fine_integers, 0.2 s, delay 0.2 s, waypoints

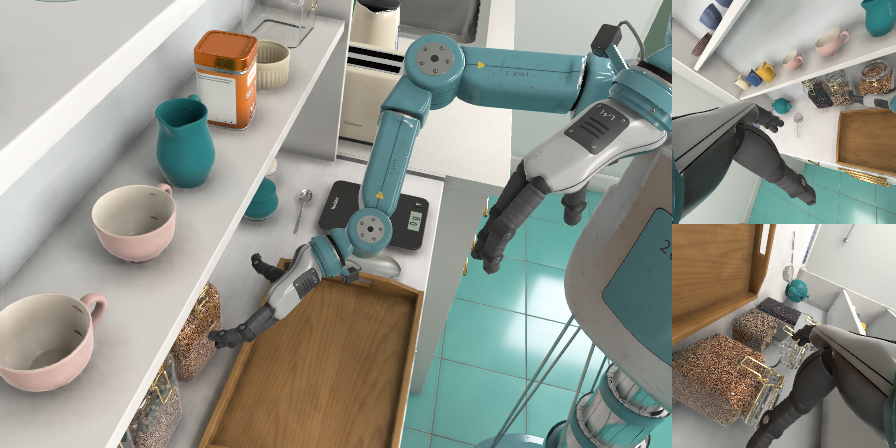R 647 -361 169, 67 -64 -37, 69 72 0, 96, tips 15 -35 107, 21 127 110, 4 128 111. L 469 -55 487, 0 0 -100, -100 0 0, 96, tips 15 12 123, 21 -106 124, 4 -106 125. Camera 873 180 857, -44 -60 -67, -85 52 9
64702,-36050,16877,7446,18429,-5029,9600,1485,-3504,10732,2094,12729,10951,366,12803,11053,46948,-5518,48729,22209,-22211,0,9600,1519,1196,12310,2119,-10567,12423,408,-10621,12529

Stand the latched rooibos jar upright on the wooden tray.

65473,-36764,16611,7447,18425,-5029,9600,1481,-3124,11087,2095,12185,11390,367,12302,11444,46941,-5520,48730,22205,-22209,0,9600,1519,1196,12310,2118,-10567,12423,408,-10621,12529
